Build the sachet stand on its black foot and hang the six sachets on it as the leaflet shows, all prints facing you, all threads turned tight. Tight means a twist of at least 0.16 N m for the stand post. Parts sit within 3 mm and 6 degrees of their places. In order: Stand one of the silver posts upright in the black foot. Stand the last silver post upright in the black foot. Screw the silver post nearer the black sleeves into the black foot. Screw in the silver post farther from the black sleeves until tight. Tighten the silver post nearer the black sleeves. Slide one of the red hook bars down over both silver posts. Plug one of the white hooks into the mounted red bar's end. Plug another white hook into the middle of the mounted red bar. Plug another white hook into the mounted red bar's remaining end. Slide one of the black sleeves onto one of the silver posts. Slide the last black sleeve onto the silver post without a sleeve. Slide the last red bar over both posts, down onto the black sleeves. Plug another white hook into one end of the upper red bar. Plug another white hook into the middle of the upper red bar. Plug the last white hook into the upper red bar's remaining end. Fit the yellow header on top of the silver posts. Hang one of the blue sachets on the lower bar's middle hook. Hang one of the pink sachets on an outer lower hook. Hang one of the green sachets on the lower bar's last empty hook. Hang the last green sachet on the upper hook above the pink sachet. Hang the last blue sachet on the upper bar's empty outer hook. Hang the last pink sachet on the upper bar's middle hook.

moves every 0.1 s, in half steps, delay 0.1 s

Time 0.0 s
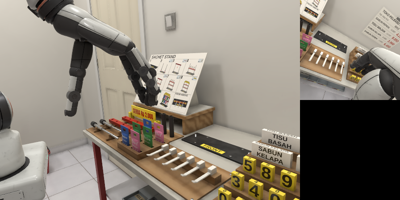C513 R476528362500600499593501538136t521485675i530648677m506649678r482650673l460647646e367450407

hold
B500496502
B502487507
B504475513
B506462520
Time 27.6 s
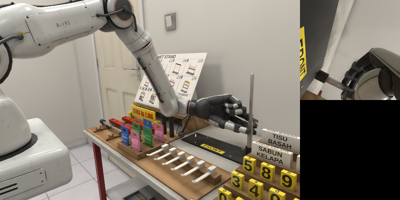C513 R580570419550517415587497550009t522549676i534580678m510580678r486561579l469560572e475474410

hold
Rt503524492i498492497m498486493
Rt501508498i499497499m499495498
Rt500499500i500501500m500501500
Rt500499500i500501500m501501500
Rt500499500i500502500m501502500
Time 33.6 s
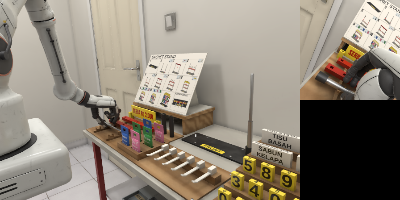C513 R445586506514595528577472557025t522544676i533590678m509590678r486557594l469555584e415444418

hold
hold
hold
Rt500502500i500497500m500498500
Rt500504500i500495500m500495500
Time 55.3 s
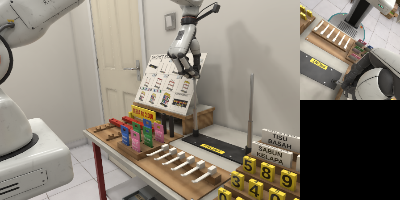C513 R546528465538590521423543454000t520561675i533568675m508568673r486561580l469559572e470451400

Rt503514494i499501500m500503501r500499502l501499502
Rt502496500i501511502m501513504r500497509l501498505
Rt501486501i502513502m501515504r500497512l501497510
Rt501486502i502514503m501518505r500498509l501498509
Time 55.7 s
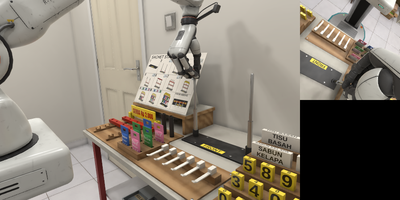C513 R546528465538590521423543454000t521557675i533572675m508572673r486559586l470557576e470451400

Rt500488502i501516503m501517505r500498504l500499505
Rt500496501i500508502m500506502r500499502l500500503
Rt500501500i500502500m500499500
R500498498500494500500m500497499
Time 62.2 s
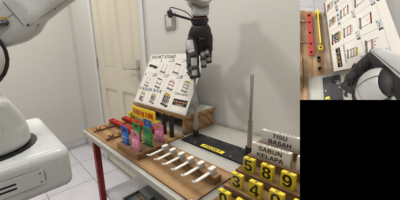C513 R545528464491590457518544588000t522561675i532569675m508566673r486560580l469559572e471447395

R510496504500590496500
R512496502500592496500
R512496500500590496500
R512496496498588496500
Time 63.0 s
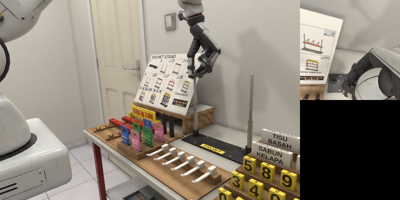C513 R544528465458591500591542501000t523561675i532570675m508566673r485561579l469559572e465439392

R505496486496604500500
R503496484496608500500
R501496484496610500500
R497496484498612502500
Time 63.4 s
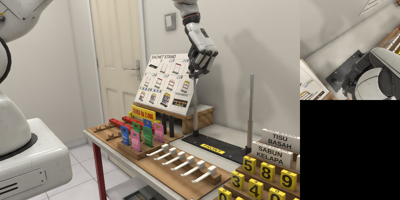C513 R545528466471591530565542437000t523561675i532570675m508566673r485561579l469559572e464439394

R495496484498614502500
R493496484498612502500
R491496486498612502500
R490496488500612504500
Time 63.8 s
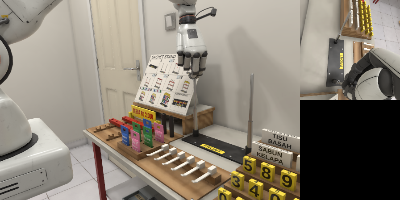C513 R546528466504590542497543410000t523561675i532570675m508566673r485561579l469559572e466443397

R488496490500610504500
R488496492500594504500
R488496492500574502500
R488496492502546502500
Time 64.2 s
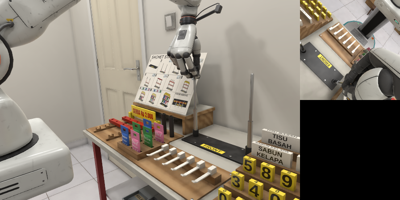C513 R546528466533590527434543439000t523561675i532570675m508566673r485561579l469559572e469450400

hold
hold
R490496492502500502500
Rt502523490i499495498m500499499r500500501l501499501
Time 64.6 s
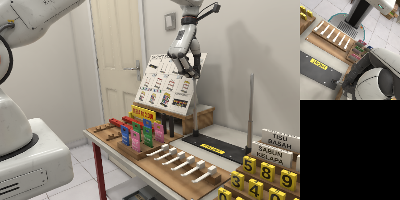C513 R547528465538590521423543453000t523561675i532570675m507566673r485561579l469559572e470451400

Rt500507496i500505500m501508502r500500504l501498505
Rt499491501i501512502m501518505r500497511l501497510
Rt498486501i502517503m501519505r500497511l501498506
Rt498485502i502518504m501520506
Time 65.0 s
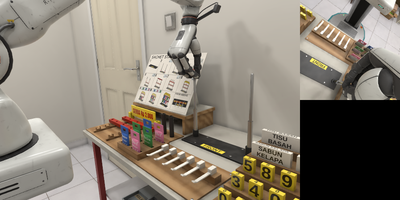C513 R546528465537590521422543454000t523559675i532572674m508569673r486560585l469557578e470451400

Ri501511502m501512503r500500503l500500502
Rt500498501i500502501m501503501r500500502
Rt500501500i500498500m500498500l500500502
R500498496500486500500l501500502
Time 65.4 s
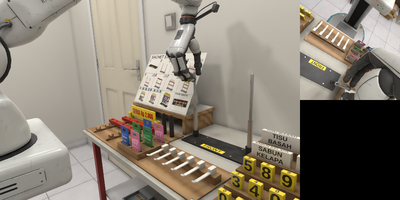C513 R545528465537590521422543454024t521544677i534590678m509590679r486558593l469556582e470450400

R502498494500464500500
R504498492500436500500i500499500l501499502
R506498492500410500500
R506496492500396500500
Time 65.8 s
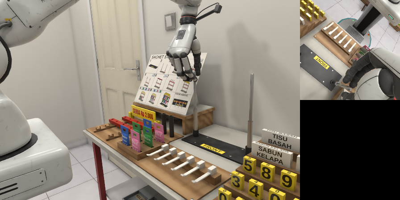C513 R545528465530591530437543435020t521546677i534587678m509587678r486557594l470556584e469448399

R508498494500392500500
R510498498500390498500
R510498500498388498500
R508496500498386498500
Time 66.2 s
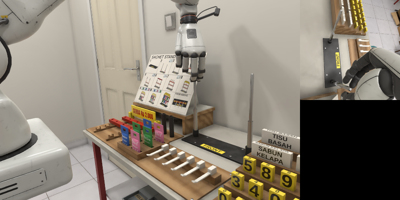C513 R546528465498590543503543410019t521546677i534587678m509587678r486557594l470555585e466443396

R508496502500388498500
R506496506502390498500
R504498506502392498500
R504496508502398498500
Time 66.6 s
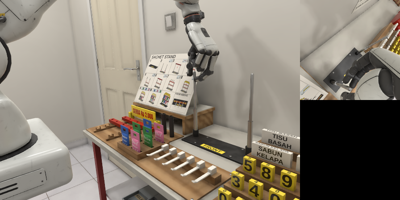C513 R546528465466591525571542443019t521546677i534587678m509587678r486557594l470555585e465440394

R502496508502400498500
R500496508502404498500
R498496506504408498500
R498496506504412500500
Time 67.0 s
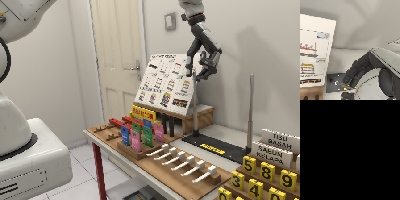C513 R545528465458590494590543508019t521546677i534587678m509587678r486557594l470555585e466441393

R496498506504414500500
R494500506504412500500
R492498504502412500500
R492498502502412500500
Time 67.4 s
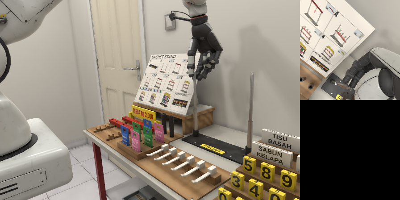C513 R546528465471590469565543563019t521546677i534587678m509587678r486557594l470555585e469443393

R492498502502412502500
R490496500502412502500
R490498500502410504500
R490498498500410504500
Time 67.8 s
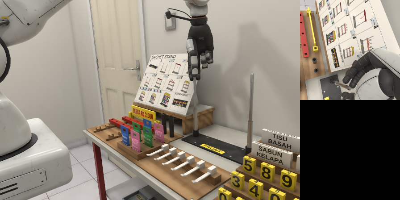C513 R546528465496590457512543589019t521546677i534587678m509587678r486557594l470555585e471447395

R490500496500410502500
R490498494500408502500
R490496492500408502500
R492500492498408502500
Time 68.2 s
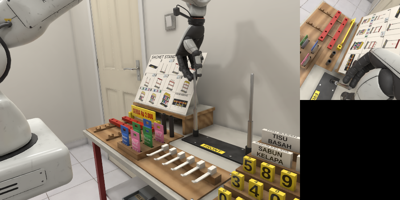C513 R546528465525590465452543576019t521546677i534587678m509587678r486557594l470555585e472450397

R492498492498414502500
R494498492496430502500
R496498492496450502500
R496500494498476502500
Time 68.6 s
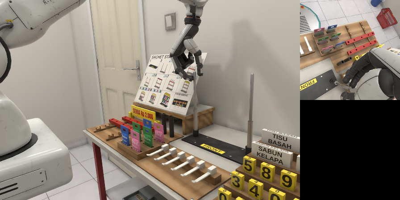C513 R545528465541590486416544532019t521546677i534587678m509587678r486557594l470555585e472452399

hold
R498500498498502502500
hold
hold
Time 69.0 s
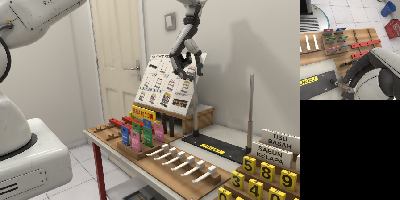C513 R545528465542590490413543522019t521546677i534587678m509587678r486557594l470555585e472453400

R498496496t500504500i500495500m500495500
Rt500505500i500494500m500494500
Rt500505500i500494500m500494500
Rt500505500i500494500m500494500
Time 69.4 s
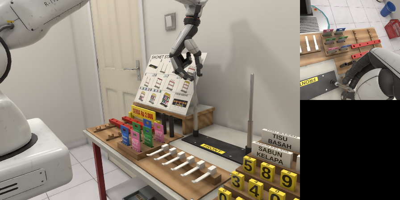C513 R545528465542590489413543523012t521549677i534583678m509583679r486557594l470555585e473453400

Rt500505500i500494500m500494500
Rt500502500i500494499m500494499
Rt501508497i499496498m500496497r500500499l500501499
Rt502518493i497493496m499493495r500500496l501500496
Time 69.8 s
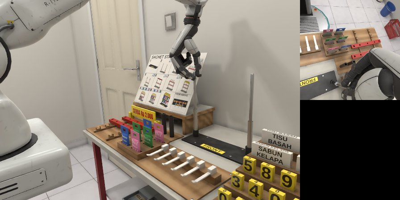C513 R545528465541590489413543523003t521552677i534576679m509576679r486557594l470555585e473453400

Rt503527489i496489495m499489493l501501496
Rt503529488i497488495m499488494r500500496l501501496
R496496500500508500500i497487495r500500496l501501496
R496496502500530500500t504527489r500501496
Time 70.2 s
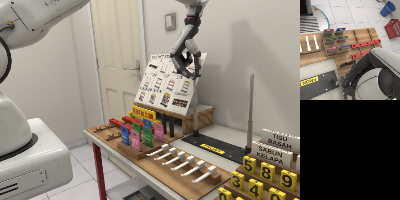C513 R546528465541590489413543523000t521557675i533573677m508571675r486557589l470556580e473453400

R492496506500554500500i498491496m500493496r500501496l500501497
R494498508502576500500r500501496l500501497
R496498508502588500500
R498496508502594500500t504525489m499493497r500501496l500501497
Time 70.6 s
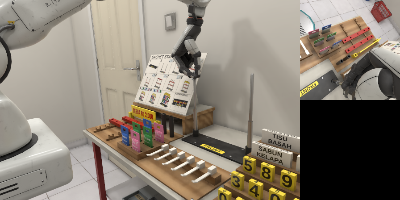C513 R546528464535590474427543553000t521560674i533569675m509568674r486558584l470558576e474454399

R500496508502594498500
R502496508502594498500
R502496508504592498500r499502498l500501499
R504496508504588496500
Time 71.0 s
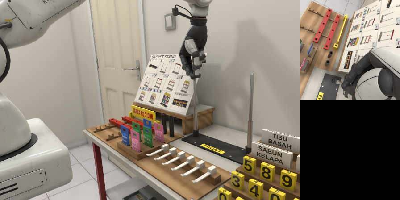C513 R546528464509590457479544587000t521560674i533569675m508567673r486559581l469559573e473451397

R506496506502588496500i497492497r499502499
R508496504502590496500
R508496504502590496500t502526489
R510494500500590496500i498491496
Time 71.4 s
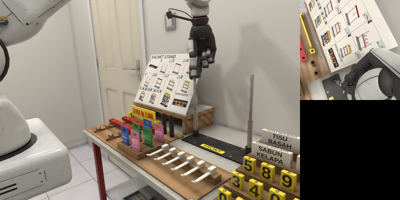C513 R545528464481590461538543582000t522560675i532569676m508566673r485561580l469560572e471445394

R510494500500590496500
R510496498500590496500
R510494496500590496500
R510496494498592498500m500495497
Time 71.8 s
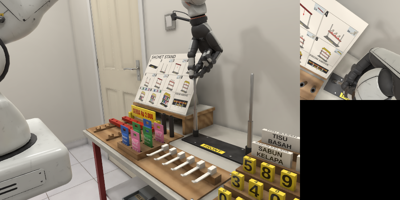C513 R545528465461590482581543540000t522559675i533568676m508566673r485561580l469560572e467441392

R508496492498594498500
R506494490498598498500
R506494488498602498500
R504496488496606500500i497491496
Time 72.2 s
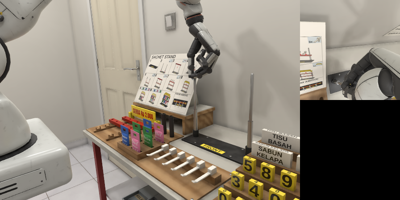C513 R544528465459591512588542478000t522560675i533568676m508566673r485561580l469560572e465438392

R501496486496608500500t503527488
R499496486498612500500
R495496486498612502500
R493496486498614502500
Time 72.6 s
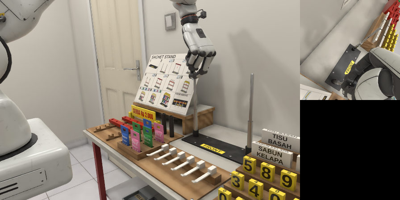C513 R545528466481591538545542421000t523560675i533569676m508566673r485561580l469560572e464440394

R494496488498614502500
R492496490500612504500
R490496490500610504500
R490496492500606504500
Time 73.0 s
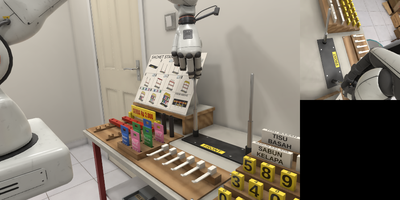C513 R546528466516590540471543414000t523560675i533569676m508566673r485561580l469560572e467445398

R490496494500586502500
R490496494502564502500
R490496492502536502500
hold
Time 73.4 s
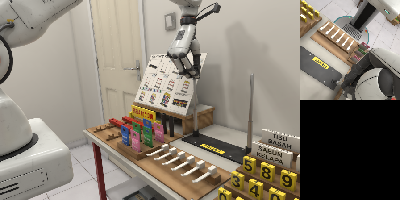C513 R546528465537590522425543450000t522560675i533569676m508565673r485561580l469560572e470451400

hold
R492494492t502527489
Rt502518493i499498498m500502500r500499502l501499502
Rt500501499i501510502m501513504r500499505l501498504
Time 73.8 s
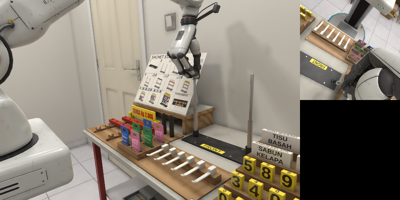C513 R546528465537590521423543453000t522559675i533568676m508565673r485561580l469560572e470451400

Rt499488501i501513502m500514503r501495510l501497510
Rt499486502i501513502m501516505r500497511
Rt499488502i501515502m501519505r500499507l501499505
Rt500495501i500509501m501511503r500500503l500500502
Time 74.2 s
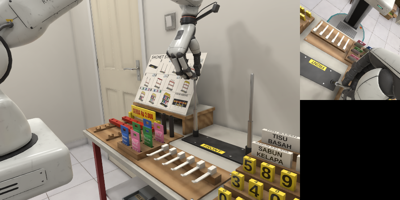C513 R545528465537590521422543454009t521550676i534580677m508579676r486556590l469556582e470450400

Rt500499500i500503501m500503501r500500502l500499502
R500500496500496500500t500502500i500499500
R500498494500478500500m500498499
R502498494500452500500l501500500
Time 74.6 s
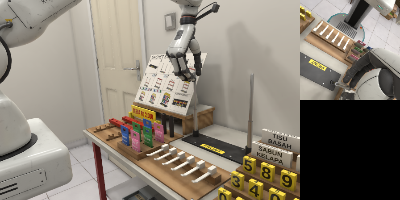C513 R545528465537590521423543453021t521545677i534588679m509588679r486557594l469555584e470450400

R506498494500424500500
R506498492500404500500
R508496494500394500500
R510496496500390500500
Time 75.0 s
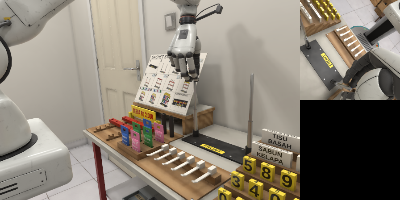C513 R545528465521590537457543421019t521547677i534587678m509587678r486557594l470555584e468446398

R510498498500388500500
R510498500500390498500
R508498502500390496500
R508496504500388496500
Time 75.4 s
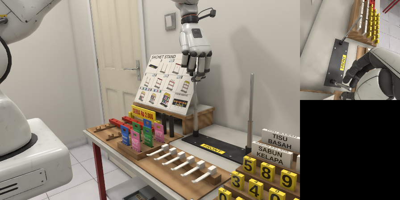C513 R546528465486590540530543415019t521547677i534587678m509587678r486557594l470555584e466442395

R506496504500392498500
R504496506500394498500
R502496508502398498500
R500496508504402498500
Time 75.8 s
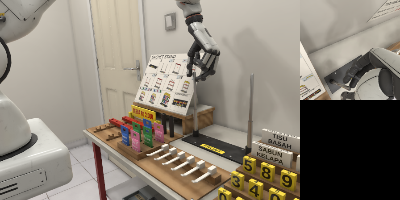C513 R546528465461591515584542465019t521547677i534587678m509587678r486557594l470555584e465440393

R500498508504404498500
R500496506504408498500
R498496506502412500500
R496498506502414500500
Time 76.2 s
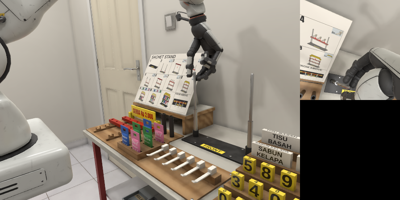C513 R546528465461591484586542530019t521547677i534587678m509587678r486557594l470555584e467441393

R492500506504412500500
R492498504504412502500
R492496502502412502500
R492498500502412502500
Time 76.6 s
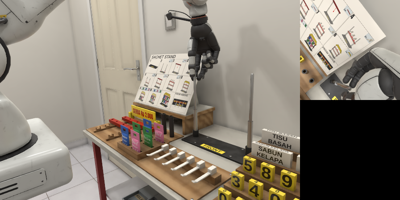C513 R546528465479590463549543576019t521547677i534587678m509587678r486557594l470555584e469444394

R490498500502414502500
R490498498500412502500
R490498498500410502500
R490500496500408502500
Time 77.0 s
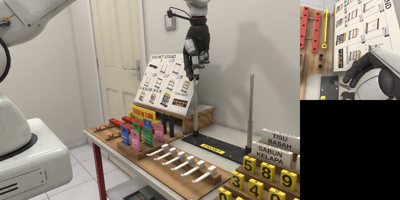C513 R546528465507590457490543590019t521547677i534587678m509587678r486557594l470555584e472448396

R490498494500408504500
R490498492498410504500
R492500490498410502500
R494498490498420502500
